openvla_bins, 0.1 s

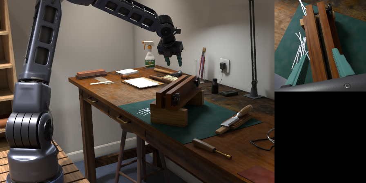R 181 -138 1714, 28 68 68, 89 8 -44, 50. Camera 597, -3 -96 -27

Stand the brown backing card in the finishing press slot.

128 128 128 128 128 128 116
